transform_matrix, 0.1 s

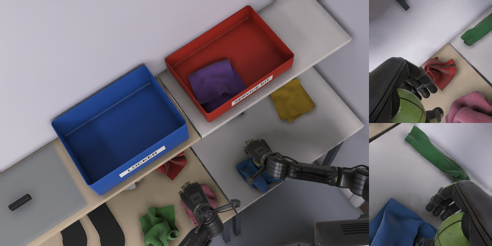R 517 -82 28, 11 -1 -99, 99 -3 11, 43, tips 15 18 125, 21 76 125, 4 76 125, -12 74 122, -28 77 109. L 484 186 162, 21 -1 -98, -97 10 -21, 23, tips 15 -28 124, 21 -66 125, 4 -66 125, -12 -66 122, -28 -68 109. Base. Camera 50 321 1932, 36 -13 -92, -55 -83 -10
right matrix: 0.029 0.994 0.106 0.517 1.000 -0.029 -0.009 -0.082 -0.006 0.106 -0.994 0.028; gripper: 0.043; thumb: 0.015 0.018 0.125; index: 0.021 0.076 0.125; middle: 0.004 0.076 0.125; ring: -0.012 0.074 0.122; little: -0.028 0.077 0.109
left matrix: -0.104 -0.973 0.207 0.484 -0.995 0.104 -0.014 0.186 -0.007 -0.207 -0.978 0.162; gripper: 0.023; thumb: 0.015 -0.028 0.124; index: 0.021 -0.066 0.125; middle: 0.004 -0.066 0.125; ring: -0.012 -0.066 0.122; little: -0.028 -0.068 0.109
base: 0.000 0.000 0.000

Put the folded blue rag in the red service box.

right matrix: 0.029 0.994 0.107 0.519 1.000 -0.028 -0.008 -0.082 -0.005 0.107 -0.994 0.028; index: 0.020 0.076 0.125; middle: 0.004 0.075 0.125; ring: -0.012 0.076 0.122
left matrix: -0.104 -0.973 0.207 0.484 -0.995 0.104 -0.014 0.186 -0.008 -0.207 -0.978 0.162; thumb: 0.015 -0.027 0.124; index: 0.021 -0.067 0.125
